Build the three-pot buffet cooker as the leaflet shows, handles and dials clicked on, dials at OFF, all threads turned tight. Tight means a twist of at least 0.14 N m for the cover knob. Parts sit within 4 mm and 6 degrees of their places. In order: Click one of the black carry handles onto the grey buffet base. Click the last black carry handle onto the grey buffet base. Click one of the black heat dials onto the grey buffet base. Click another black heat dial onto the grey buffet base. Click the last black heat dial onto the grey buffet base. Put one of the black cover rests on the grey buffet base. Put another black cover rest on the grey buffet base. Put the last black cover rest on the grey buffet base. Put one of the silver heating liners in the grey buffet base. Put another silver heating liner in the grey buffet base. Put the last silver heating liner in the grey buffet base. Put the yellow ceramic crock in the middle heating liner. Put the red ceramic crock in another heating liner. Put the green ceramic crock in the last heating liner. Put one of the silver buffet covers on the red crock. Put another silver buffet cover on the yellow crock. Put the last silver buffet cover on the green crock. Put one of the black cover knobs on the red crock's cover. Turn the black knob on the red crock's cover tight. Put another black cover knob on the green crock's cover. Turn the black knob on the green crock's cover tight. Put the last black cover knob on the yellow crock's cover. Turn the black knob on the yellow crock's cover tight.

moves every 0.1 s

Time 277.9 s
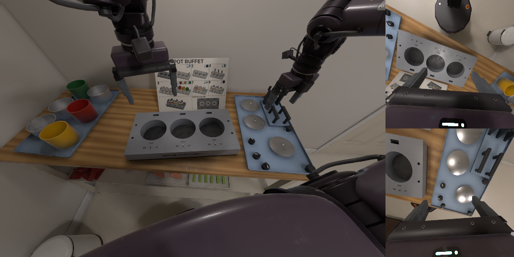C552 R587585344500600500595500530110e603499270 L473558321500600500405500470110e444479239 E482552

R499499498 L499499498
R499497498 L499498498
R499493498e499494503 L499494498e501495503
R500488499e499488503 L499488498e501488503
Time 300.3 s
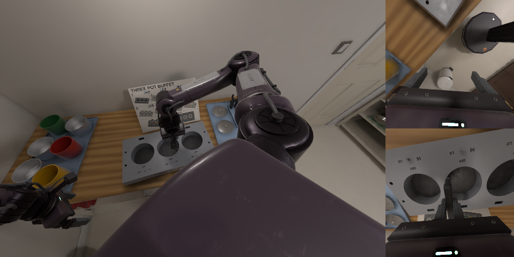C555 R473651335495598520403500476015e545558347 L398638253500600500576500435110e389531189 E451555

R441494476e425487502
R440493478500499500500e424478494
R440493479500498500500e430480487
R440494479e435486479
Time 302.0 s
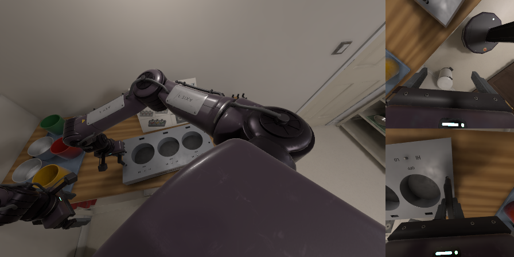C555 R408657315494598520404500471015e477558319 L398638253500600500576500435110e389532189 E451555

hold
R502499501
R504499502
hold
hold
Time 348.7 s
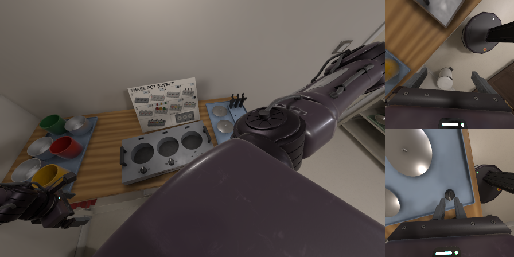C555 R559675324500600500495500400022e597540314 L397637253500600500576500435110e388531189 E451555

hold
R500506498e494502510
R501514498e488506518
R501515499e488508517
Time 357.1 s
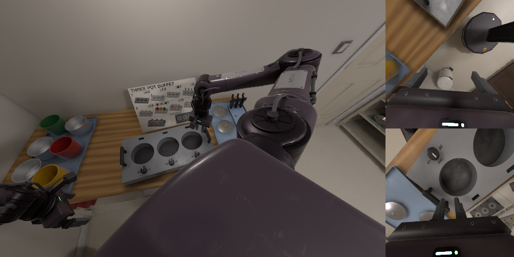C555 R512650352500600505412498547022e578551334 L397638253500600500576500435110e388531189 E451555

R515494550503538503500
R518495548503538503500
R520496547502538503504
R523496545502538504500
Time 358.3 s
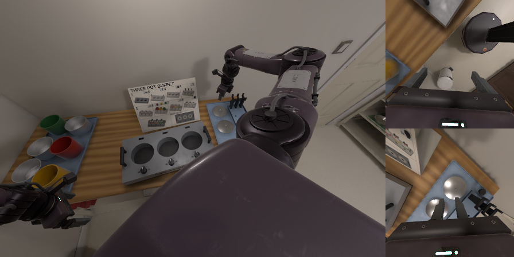C555 R550643410497599516565490575026e579550333 L397638253500600500576500435110e388531188 E451555

R544496530502537506500
R544500527502535506500
R541504523502531506500e483506511
R535509518502526505500e480508512
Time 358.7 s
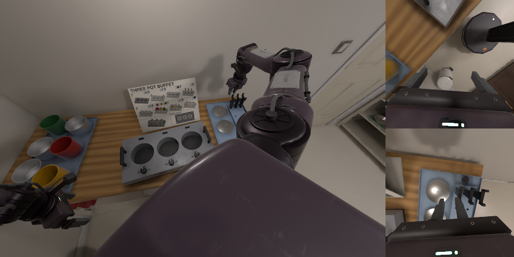C556 R569645422496598519595497532026e574553336 L397638253500600500576500435110e388532188 E451555

R527511514502520504500
R518513507501513502500
R509512502500506501500
R503506499500502500500
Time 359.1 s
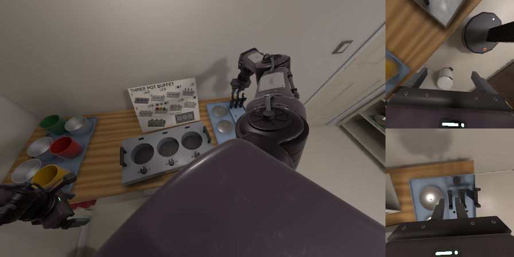C556 R576651425497598520599500516026e566558340 L397638253500600500576500435110e388531188 E451555

R501501498
R500499498501500500500
hold
R500498497
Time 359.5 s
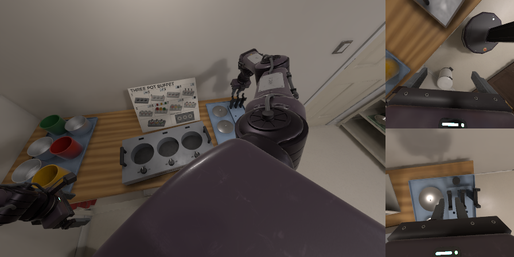C555 R576651426497598521599500516026e565558340 L397638253500600500576500435110e388531188 E451555

hold
hold
hold
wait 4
R500498496
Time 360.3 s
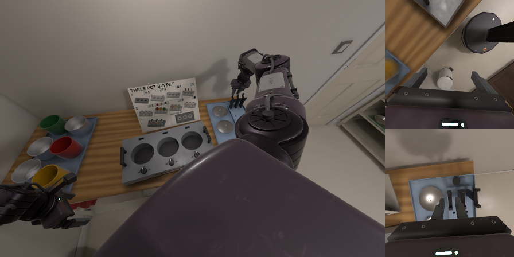C556 R576651426497598521599500516026e566558340 L397638253500600500576500435110e388531188 E451555

hold
hold
hold
R500508496
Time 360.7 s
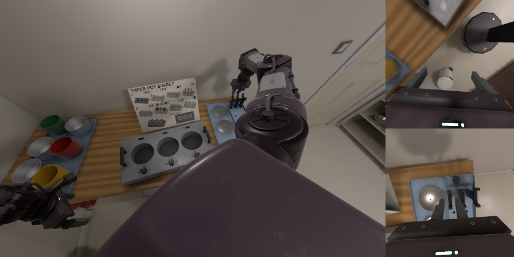C556 R576651426497598521599500516026e567558340 L397638253500600500576500435110e388531188 E451555

R499517496
R499521497
R500521498
R500517497
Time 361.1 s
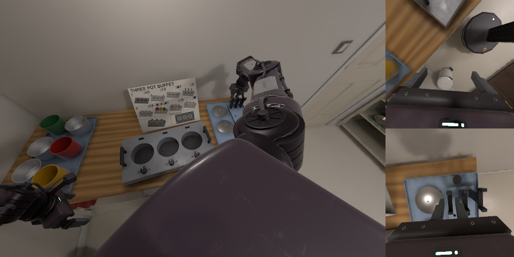C556 R576660425497598521599500516026e562564341 L397638253500600500576500435110e388531188 E451555

R500511497
R500507497
R500505497
hold
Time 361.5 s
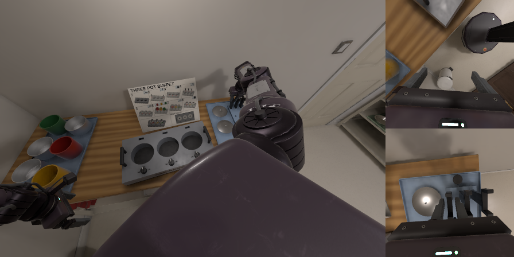C556 R576665425497598521599500516026e557569341 L397638253500600500576500435110e388531188 E451555

hold
hold
R499499497500500500474
hold
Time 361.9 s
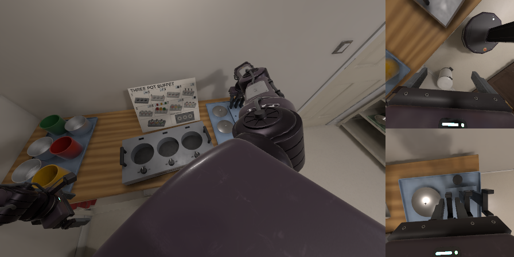C556 R576665425497598521599500516026e557569341 L397638253500600500576500435110e388531188 E451555

hold
hold
hold
hold
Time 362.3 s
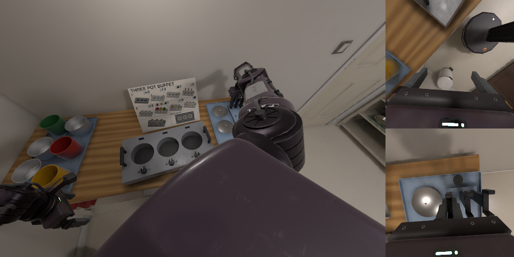C556 R576665425497598521599500516011e556569341 L397638253500600500576500435110e388531188 E451555

R501493496
R500486496
R500479497
R500475496
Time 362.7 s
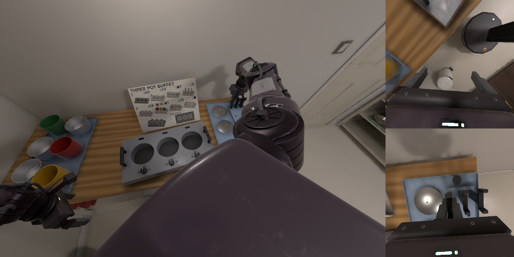C556 R576659425497598521599500516011e561565341 L397638253500600500576500435110e388531188 E451555

R499476496
R500482496
R499489497
hold
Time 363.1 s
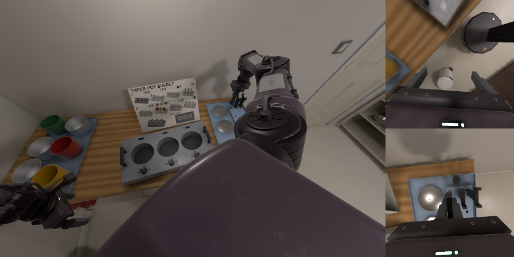C555 R576653425497598521599500516011e566559340 L397638253500600500576500435110e388531189 E451555

hold
hold
R500498497
hold
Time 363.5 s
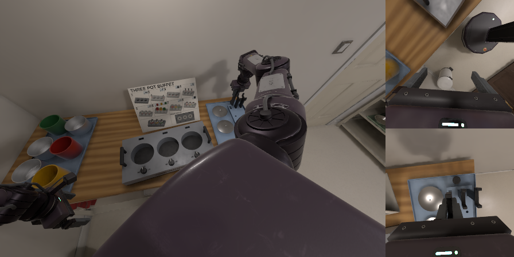C556 R576653425497598521599500516011e566559340 L397638253500600500576500435110e388531188 E451555

hold
R490497492500497500500
R479496487499493499500
R467495480499489499500
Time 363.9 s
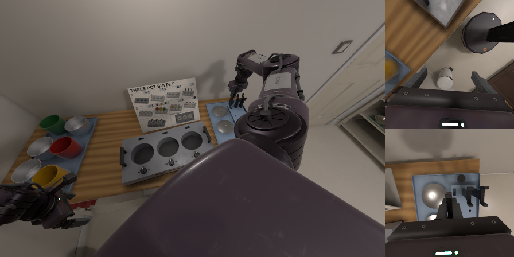C556 R570652422496598519597499523011e570556338 L397638253500600500576500435110e388531188 E451555

R454493474498486499500
R447492470498483499500
R443492469498481499500
R442492469498481499500
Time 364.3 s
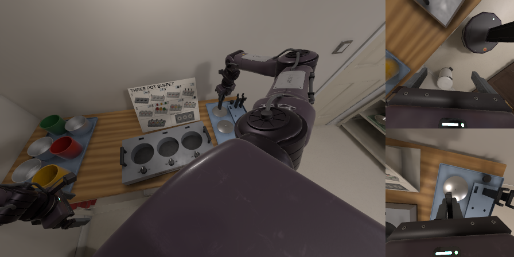C555 R546649410494599516588498548011e577552335 L397638253500600500576500435110e388531189 E451555

R442492468498482499500
R443492468498482500500
R443492468498481500500
R443493468498481500500e483504511
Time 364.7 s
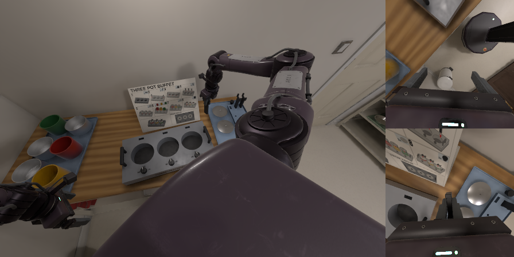C555 R520646396491599511570499571011e575552336 L397638253500600500576500435110e388531189 E451555

R442493469499481500500e479504512
R442492469499481500500e475504513
R443493468499481501500
R443493469499482501500
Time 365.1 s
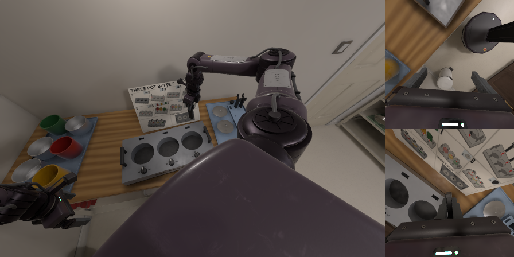C555 R494643383488599506547500588011e566554341 L397638253500600500576500435110e388531189 E451555

R443492469499482501500
R443491469499481501500
R443490469500481501500e459503510
R443490469500482502500e454501509
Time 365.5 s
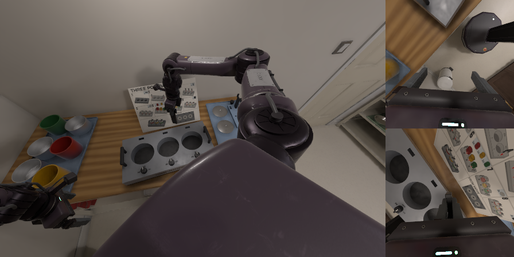C556 R468639369485599501519501598011e550556346 L398638253500600500576500435110e388531189 E451555

R443490468500482502500
R443492468500481502500
R444495469500482503500
R447500470500483503500
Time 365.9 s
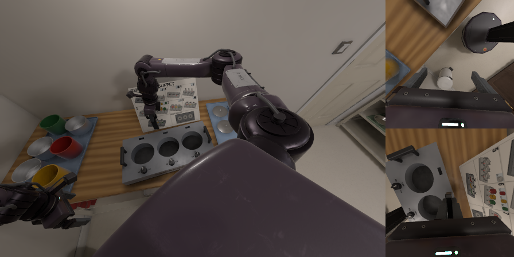C555 R443637356482598496491502600011e530557347 L398638253500600500576500435110e389531189 E451555

R451504473501484502500
R460509478501487502500e458501491
R471512484500490502500e468502491
R483512490500494502500
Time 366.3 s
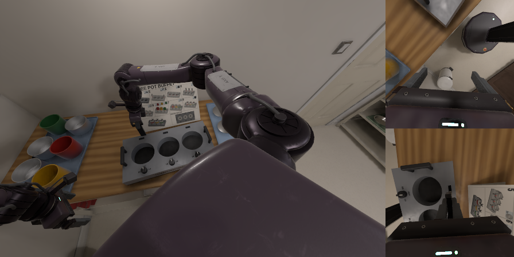C555 R427642348481598493472501596011e513558344 L398638253500600500576500435110e389531189 E451555

R493512494
R499507498500499501500
hold
hold
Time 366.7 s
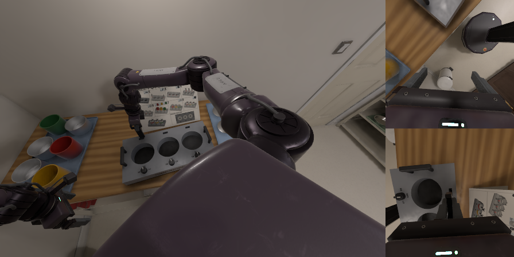C555 R425644347480598493471501596011e511560343 L398638253500600500576500435110e389531188 E451555

hold
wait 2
R502499500
hold
R502500500
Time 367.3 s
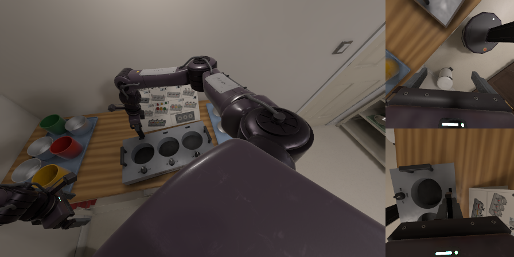C555 R425645347480598493471501596011e511560343 L398638253500600500576500435110e389531189 E451555

hold
hold
hold
R496502497501500500500
R492505496
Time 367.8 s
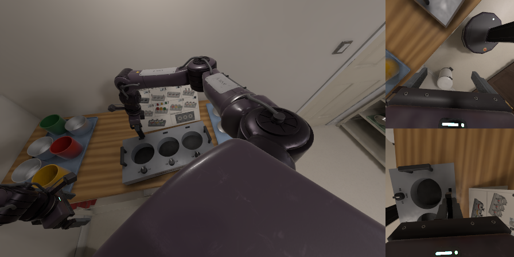C555 R424645347480598493471501596011e510560343 L398638253500600500576500435110e389531189 E451555

R494507496
R497506497
R500506499
R501506500
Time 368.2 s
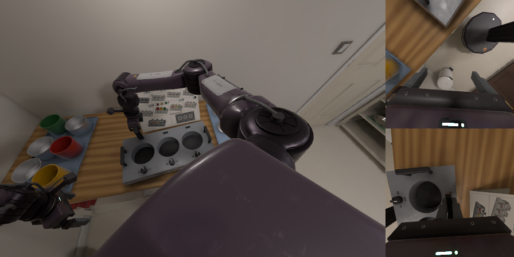C555 R423649346480598494471500596011e508562341 L398638253500600500576500435110e389531189 E451555

hold
hold
hold
R501509499
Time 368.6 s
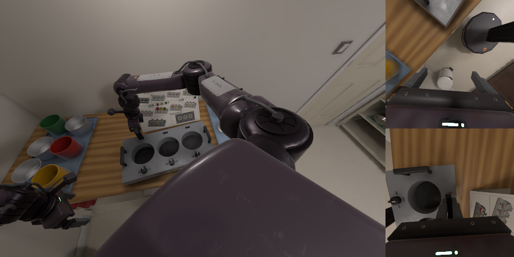C555 R422650346480598494471500596011e507563341 L398638253500600500576500435110e389531189 E451555

R502519499
R502521499
R501517499
R501513499
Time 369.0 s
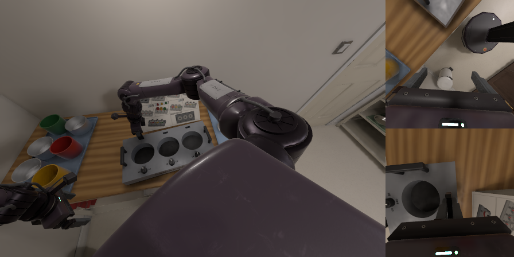C555 R422658346480598493471501596011e506567340 L398638253500600500576500435110e389531189 E451555

R501508499500500500515
R502504499
hold
hold
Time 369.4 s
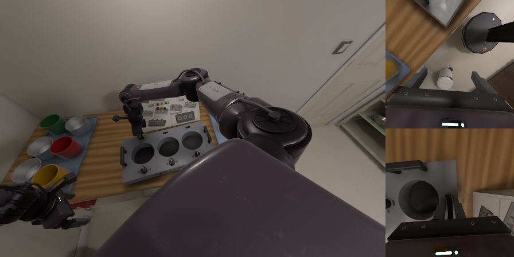C555 R422661346480598493471501596026e506568339 L398638253500600500576500435110e389531189 E451555

hold
hold
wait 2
R501488499
R501476499
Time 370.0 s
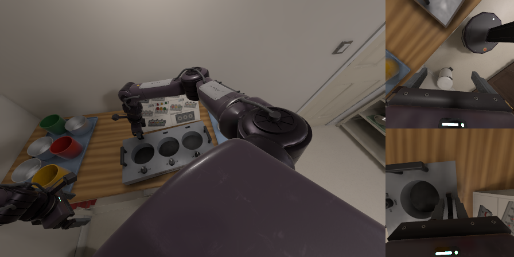C555 R422657346480598493471500596026e506567339 L398638253500600500576500435110e389531189 E451555

R501468499
R501466499
R502472499
R502481499
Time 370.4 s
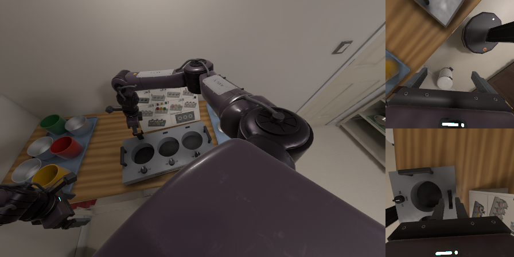C555 R423645346480598494471500596026e508562342 L398638253500600500576500435110e389531189 E451555

R501490499
hold
hold
hold
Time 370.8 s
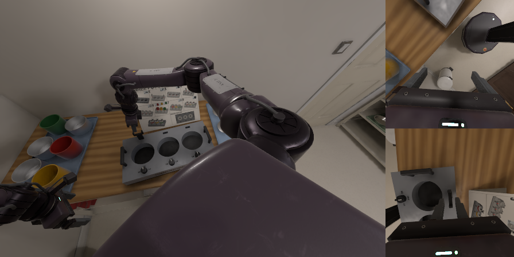C555 R422643346480598493471501596026e508561342 L398638253500600500576500435110e389531189 E451555

B498497497
B491488489
R503499500 B481476479
B473465470
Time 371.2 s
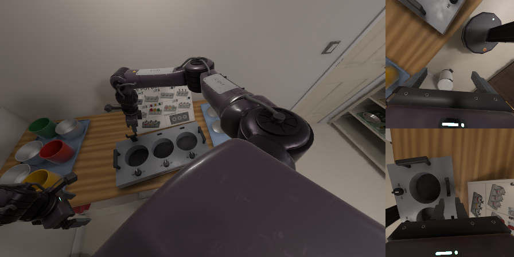C555 R424644347481598494471501596026e509560343 L400639254501600501576499435110e391531188 E451555

B468460465
B468459464
B472464468
B479473476
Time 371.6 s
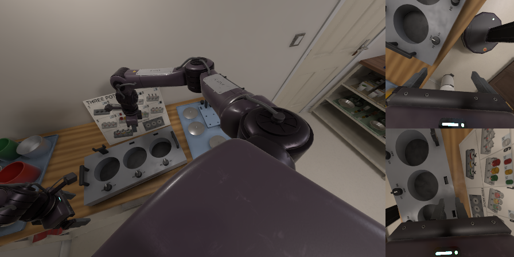C556 R421643346479598493471501596026e502561340 L397637252499600500576500435110e384531185 E451555

B488485487
hold
hold
hold
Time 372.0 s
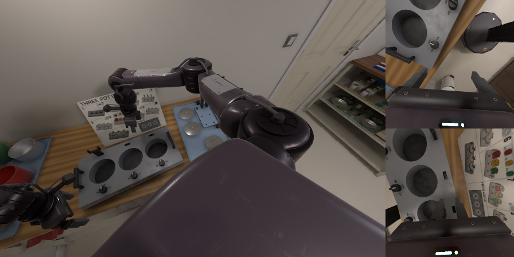C555 R422644346481598493471501596026e508561342 L397638253501600500576500435110e390532189 E451555

hold
hold
hold
hold
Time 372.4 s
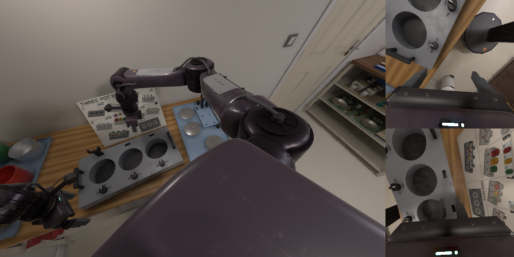C556 R422643346480598493471501596026e508561342 L398637253500600500576500435110e388531188 E451555

hold
hold
hold
R509499505500503500500
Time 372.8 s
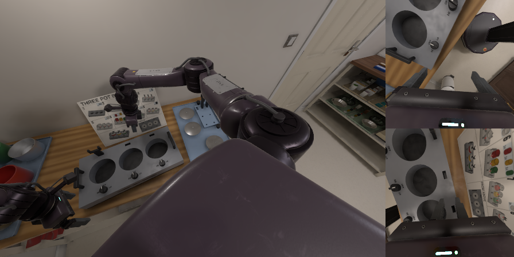C555 R423643346480598493471501596026e509561342 L398638253500600500576500435110e389531189 E451555

R520498513500507499500
R532498522500512498500
R540499530500516498500
R546499535500518498500
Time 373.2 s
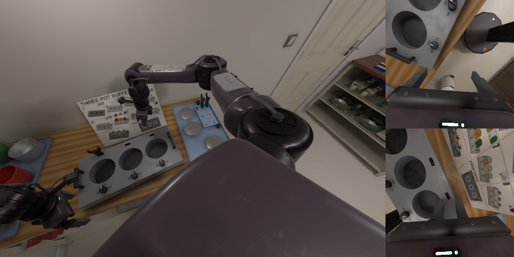C555 R437643358482598497492501600026e519561345 L398638253500600500576500435110e389531189 E451555

R549498537500520498500
R550498537500521498500
R550498537500520499500e531495503
R550499537500520499500e529494501
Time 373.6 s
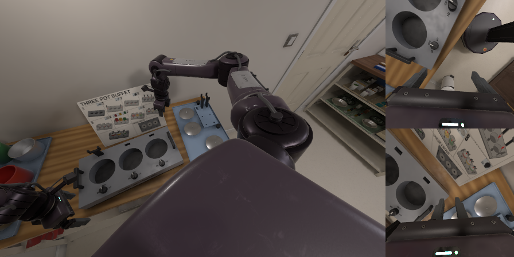C555 R459643375484599503523501597026e536559347 L398638253500600500576500435110e389531188 E451555

R550499538500521499500
R550498538501521499500
R550499537501521499500
R550498537501520499500
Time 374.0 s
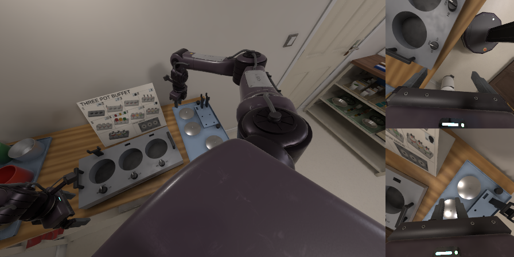C555 R481643392487599508553500585026e549558346 L398638253500600500576500435110e388531188 E451555

R550497537501520500500
R549497537502521500500
R549497537502521500500
R549498537502520501500
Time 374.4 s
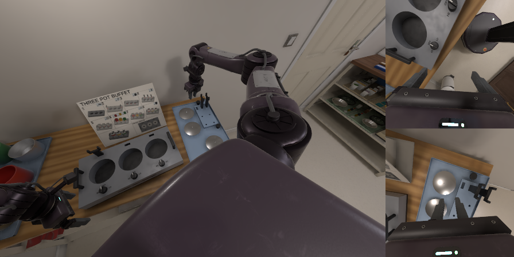C555 R504642410490599513578499563026e555557344 L398638253500600500576500435110e388531188 E451555

R549500536502520501500e499499500
R545504533502519501500e493500501
R540507530502517501500
R532511524502513501500
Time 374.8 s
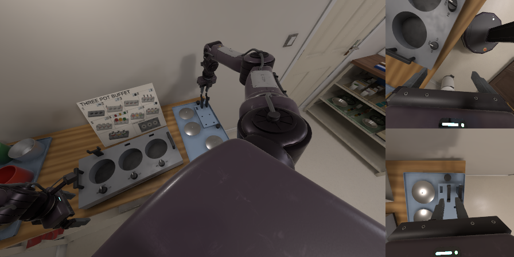C556 R523645425493598518592500539026e554557345 L397638253500600500576500435110e388531188 E451555

R524514517502510501500
R514514509501506500500
R507511502501503500500
R502505499
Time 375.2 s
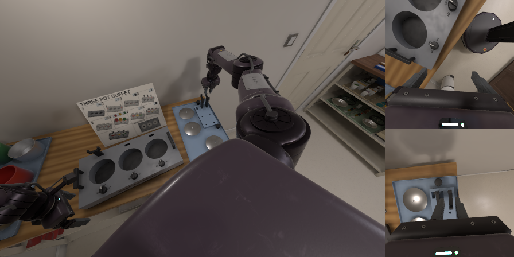C556 R529651429493598520595500532026e548561345 L398638253500600500576500435110e388531188 E451555

hold
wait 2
R500499497
hold
hold
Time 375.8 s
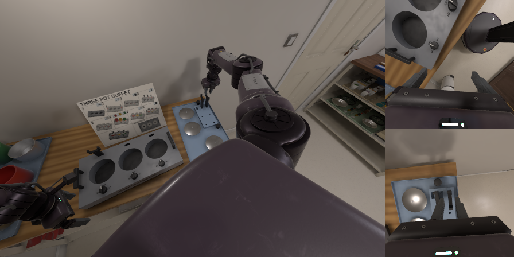C556 R529651430493598520595500532026e548562345 L397638253500600500576500435110e388531188 E451555

R499498496
hold
hold
hold
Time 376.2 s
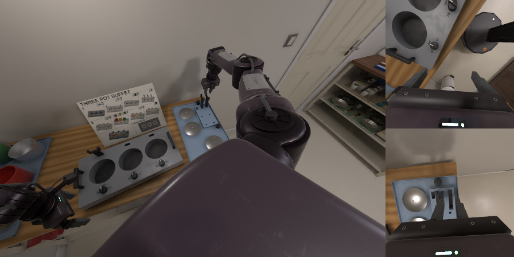C556 R528651429493598520595500532026e548561345 L397638253500600500576500435110e388531188 E451555

R501507497
R502516497
R501521497
R501521496e478514500
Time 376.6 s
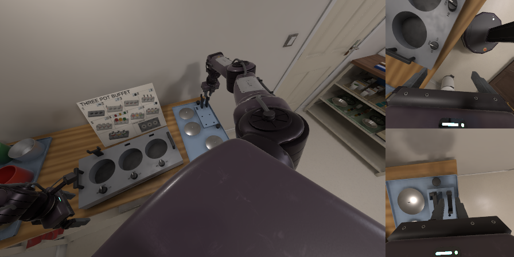C556 R529659429493598520595500532026e544565345 L397638253500600500576500435110e388531188 E451555

R501517496e479512499
R501510497e480510499
R500506497e483507499
R500504496e488506499
